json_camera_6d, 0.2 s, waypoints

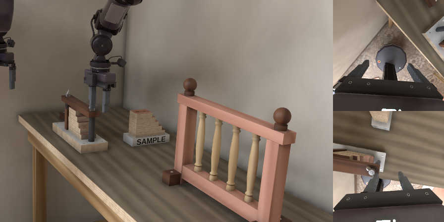R -226 -14 1541, -7 97 24, 74 21 -64, 56. L -625 -101 1714, -7 97 24, 94 14 -30, 110. Base. Camera 540, 7 -97 -24
{"right": {"position": [-0.226, -0.014, 1.541], "rotation": [0.671, -0.134, 0.729, 0.738, 0.214, -0.640], "gripper": 0.056}, "left": {"position": [-0.625, -0.101, 1.714], "rotation": [0.324, -0.205, 0.924, 0.944, 0.140, -0.300], "gripper": 0.110}, "base": [0.000, 0.000, 0.000]}

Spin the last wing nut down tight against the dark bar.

{"right": {"position": [-0.241, -0.018, 1.550], "rotation": [0.596, -0.145, 0.789, 0.799, 0.202, -0.566], "gripper": 0.056}, "left": {"position": [-0.625, -0.101, 1.714], "rotation": [0.323, -0.205, 0.924, 0.944, 0.138, -0.300], "gripper": 0.110}, "base": [0.000, 0.000, 0.000]}
